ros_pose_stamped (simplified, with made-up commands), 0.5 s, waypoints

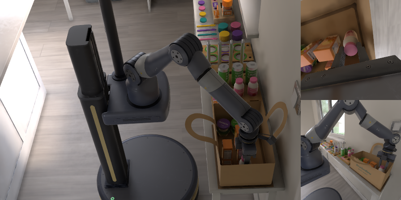R 470 -381 125, -1 1 -100, 0 -100 -1, 32. Base. Camera 257 -1338 1468, -9 69 -72, 99 2 -11
pose: {position: {x: 0.4702, y: -0.3815, z: 0.1248}, orientation: {x: -1.000, y: 0.000, z: 0.004, w: 0.003}}
gripper: {position: 0.0324}
base: {forward: 0.0000, left: 0.0000, turn_left: 0.000}

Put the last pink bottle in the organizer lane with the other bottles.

pose: {position: {x: 0.4697, y: -0.3515, z: 0.2448}, orientation: {x: -1.000, y: -0.001, z: 0.004, w: 0.002}}
gripper: {position: 0.0287}
